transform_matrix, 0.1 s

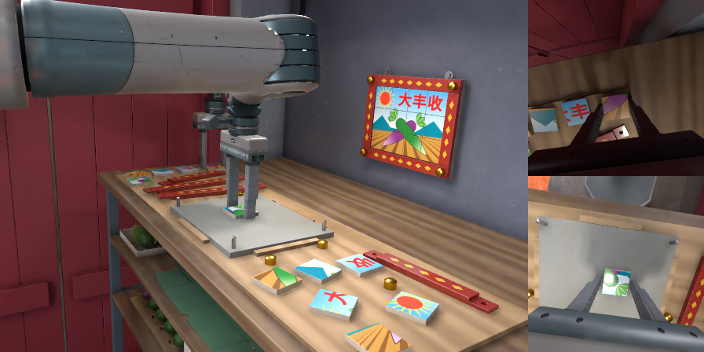R 601 96 35, 0 0 -100, -7 100 0, 68. L 717 560 24, 0 0 -100, 100 3 0, 57. Base. Camera 190 -777 350, 46 86 -24, 89 -46 4
right matrix: -0.997 -0.074 -0.002 0.601 -0.074 0.997 0.000 0.096 0.002 0.000 -1.000 0.035; gripper: 0.068
left matrix: -0.031 1.000 -0.003 0.717 1.000 0.031 -0.001 0.560 -0.001 -0.003 -1.000 0.024; gripper: 0.057
base: 0.000 0.000 0.000

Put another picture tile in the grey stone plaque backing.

right matrix: -0.997 -0.074 -0.002 0.600 -0.074 0.997 0.001 0.096 0.002 0.001 -1.000 0.035
left matrix: -0.030 1.000 -0.003 0.717 1.000 0.030 -0.001 0.560 -0.001 -0.003 -1.000 0.029; gripper: 0.047
